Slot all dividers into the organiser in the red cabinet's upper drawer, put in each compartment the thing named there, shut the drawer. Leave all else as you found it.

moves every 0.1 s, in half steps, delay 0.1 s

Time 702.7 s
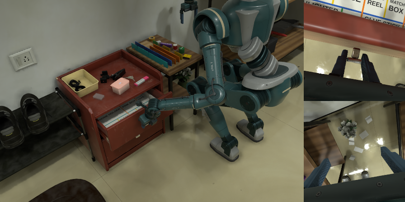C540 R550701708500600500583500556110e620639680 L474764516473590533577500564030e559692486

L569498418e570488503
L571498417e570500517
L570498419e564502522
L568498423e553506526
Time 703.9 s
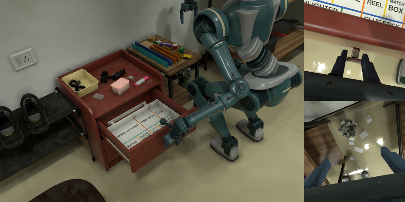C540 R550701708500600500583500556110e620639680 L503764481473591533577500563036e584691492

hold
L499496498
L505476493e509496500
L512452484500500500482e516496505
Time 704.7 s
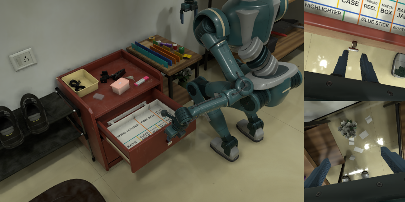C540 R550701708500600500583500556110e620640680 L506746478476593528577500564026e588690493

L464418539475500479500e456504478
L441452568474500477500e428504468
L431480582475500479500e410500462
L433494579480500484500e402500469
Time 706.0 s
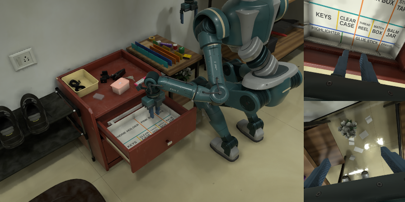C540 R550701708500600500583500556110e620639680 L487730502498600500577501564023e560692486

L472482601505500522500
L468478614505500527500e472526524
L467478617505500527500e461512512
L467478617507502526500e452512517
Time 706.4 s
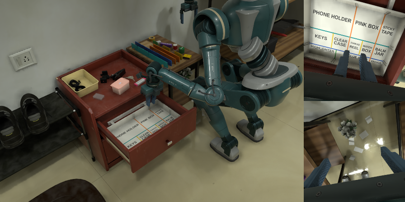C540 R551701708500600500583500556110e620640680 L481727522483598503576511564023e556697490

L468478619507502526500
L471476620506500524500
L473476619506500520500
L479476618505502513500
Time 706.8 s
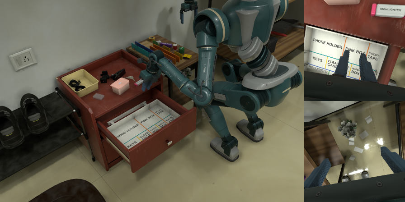C540 R550701708500600500583500556110e620639680 L475722548464593507573523565023e544701496

L487476620502502508500
L493476619501500502500
L500476618500500496500
L507474619498502488500
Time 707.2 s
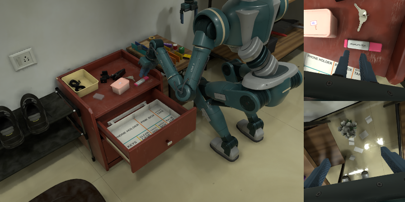C540 R550701708500600500583500556110e620639680 L472717571458590508571527565023e525705512

L513474622498502483500e400466597
L518474622498502479500e379424576
L520476614495502473500e389412577
L522474613496500471500e421422594
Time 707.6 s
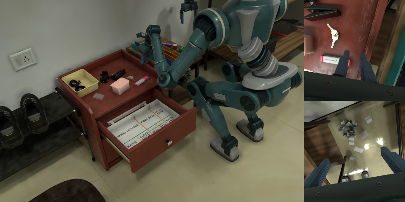C540 R550700708500600500583500556110e620639680 L474711600469595506574520564023e503698533

L523474615496500471500e448436607
L525474614497502472500e469442607
L525476607498502474500e481444601
L519480583500502479500e489452574
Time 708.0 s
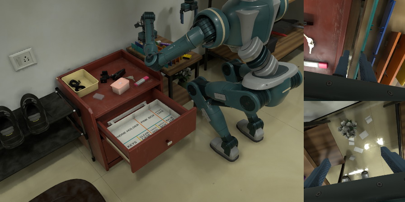C540 R551701708500600500583500556110e620640680 L478706623489599501576508564023e490683555

L512488557500502484500e494464548
L509494529e499482523
L504498512
hold
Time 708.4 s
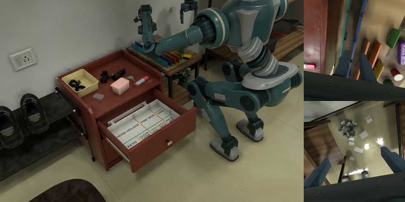C540 R550701708500600500583500556110e620639680 L480703636500600500577500563023e489675567

hold
L502514495500498500500e496500488
L502530492500496500500e490496478
L501540493e490496478
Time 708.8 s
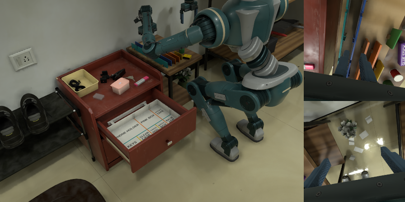C540 R551701708500600500583500556110e620639680 L481705636500600500577500564023e489675566

L501540497e493496483
L500538500e496500488
L500530500500500500477
L500518500
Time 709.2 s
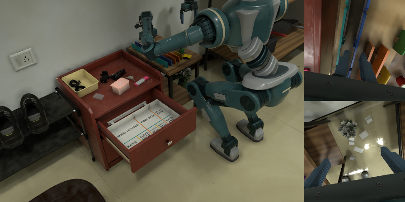C540 R550701708500600500583500556110e620639680 L481714635500600500576500565023e487674562

hold
hold
hold
hold
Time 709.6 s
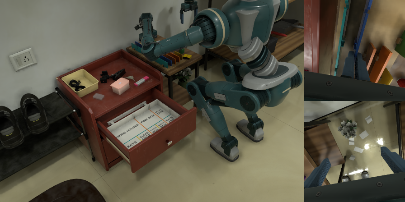C540 R550701708500600500583500556110e620640680 L481715635500600500576500565004e487675562

L500494500
L500472500
L502446499502502499500e488472502
L503424489500512500500e475446491
L506418474500524500500e467428477
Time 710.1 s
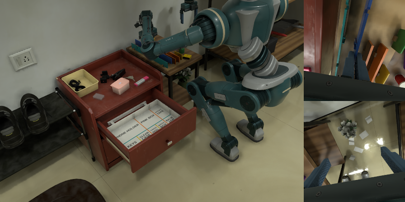C540 R551701708500600500583500556110e620640680 L481709635500600501577500564004e486672562

L512434446500540500500e470442448
L515458417499552498500e479470423
L513482393499550498500
L509498382499544498500
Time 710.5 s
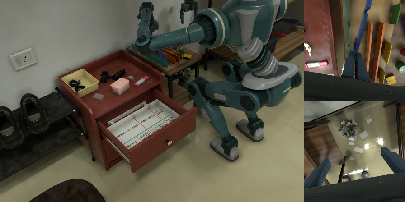C540 R551701708500600500583500556110e620640680 L483696627499600501589500545004e480661552

L507506374499542498500
L506506372500540500500
L506504372498538501500
L507506374497538499500
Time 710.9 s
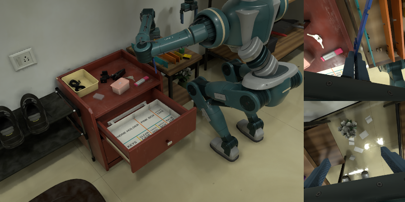C540 R550701708500600500583500556110e620640680 L486696598500600501600500510004e481654523

L506514375499540498500
L507522376500538500500
L506532379498536501500e583392413
L505540382498536501500e584412432
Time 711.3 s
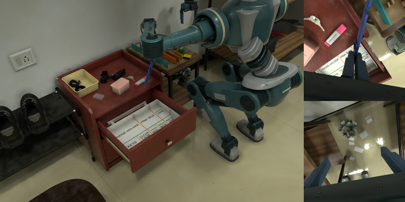C540 R550701708500600500583500556110e620640680 L487699571500600501598500481004e494632497

L505552386500536500500e576430451
L507560390500534500500e563444469
L507568394498532501500e543460484
L505574400498532501500e527476490
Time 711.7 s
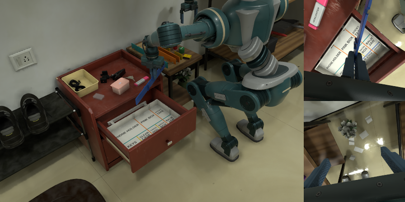C540 R551700708500600500583500556110e620639680 L489708549500600501591500459004e510616486

L505576400498532501500
L506576401498530501500
L506576401498530501500
L506580406498530501500
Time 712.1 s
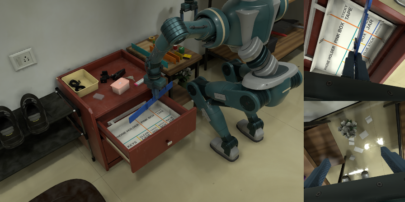C540 R551701708500600500583500556110e620639680 L490724527500600501579501438004e513612485

L506586426500524500500e466540509
L504586448500516500500e462556509
L501574472498508501500
L500554491
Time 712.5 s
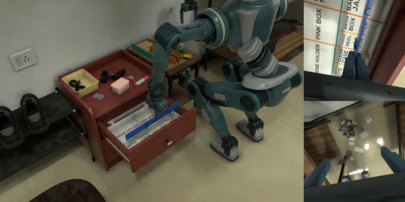C540 R550701708500600500583500556110e620640680 L492745508500600501565501424004e506620487

L500528500
L499508503500500500500
hold
hold
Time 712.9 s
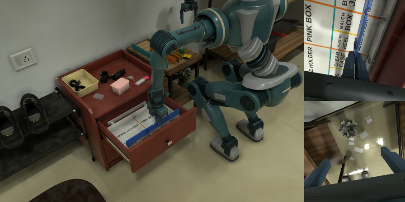C540 R550701708500600500583500556110e620639680 L492752507499600500564500423004e503626489

L503510496
L504520495500498500500
L501522497
L500520500
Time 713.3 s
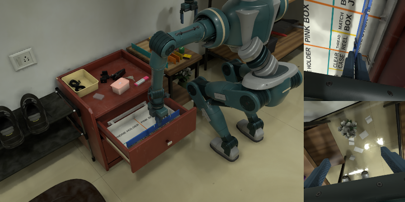C540 R550701708500600500583500556110e620639680 L492755507500600500564500423004e502628489

L500528500
L500536500
L498540501
L500536500
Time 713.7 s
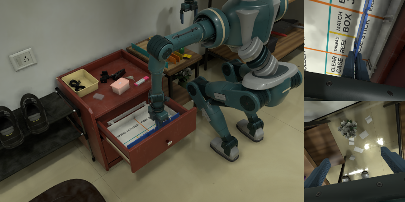C540 R550701708500600500583500556110e620639680 L492761507500600500565500424004e499633491

L500520500
L500506500
hold
hold
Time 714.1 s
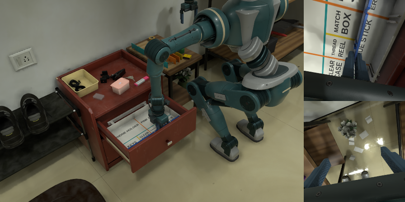C540 R551701708500600500583500556110e620639680 L492766507499600500565501424004e496637493

L500500500
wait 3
L500500500500500500513
hold
hold
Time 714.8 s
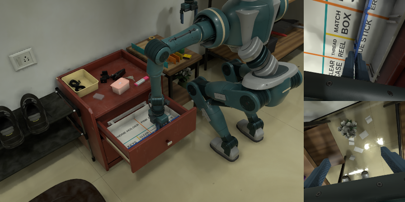C540 R551701708500600500583500556110e620639680 L492766507499600500565501424005e496637493

hold
hold
L500480500
L501454502500500500507
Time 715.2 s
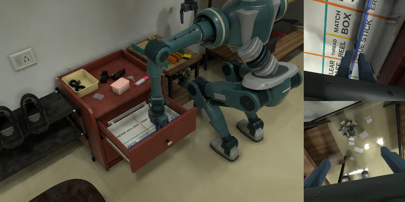C540 R550701708500600500583500556110e620639680 L492765507499600500565501424017e496637493

L497434520500492500500
L492426549500482500500
L489430581499472498500
L487438602501462497500
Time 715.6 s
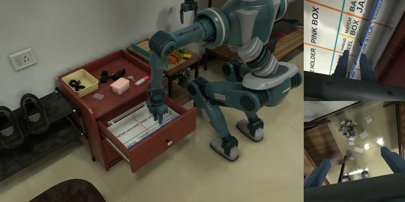C540 R550701708500600500583500556110e620639680 L491751514499600500571500430024e502627489

L485442612502458499500e505510493
L486442614500458500500e496522497
L485442612500460500500
L484442615500460500500
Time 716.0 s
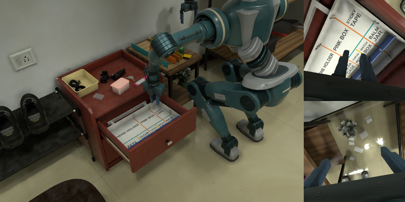C540 R551701708500600500583500556110e620640680 L488738537500600500589500454024e503628488

L484442615500460500500
L485444612500460500500
L485446612500460500500
L486446614500458500500
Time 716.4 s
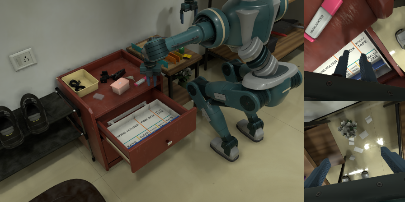C540 R550701708500600500583500556110e620639680 L485725562500600500598500482024e495636494

L485450617500458500500
L483454618500458500500
L484460619500456500500
L485464621501456502500e463526606
